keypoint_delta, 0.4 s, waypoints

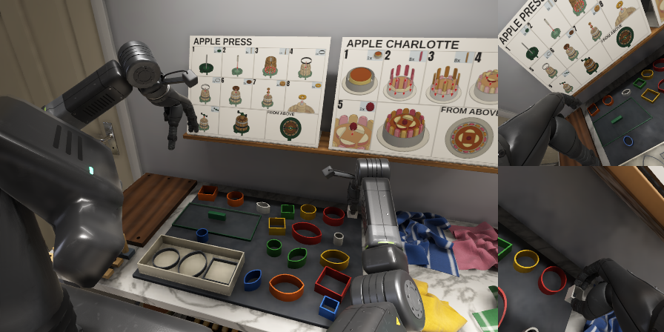R 307 550 739, 2 100 7, 27 -7 96, 22, tips 15 27 125, 24 63 126, 6 65 125, -10 40 60, -21 39 54. L -176 299 716, 0 100 0, -30 0 -95, 96, tips 15 12 123, 23 -106 124, 6 -106 125, -10 -40 66, -21 -39 60. Base. Camera 1505, -1 48 88, 100 2 0

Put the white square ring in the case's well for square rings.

R415484461502500513495502485t502518495i498490497m500492497r500501497l500501498 L500500500t500500500i500500500r500500500l500500500 B500500500
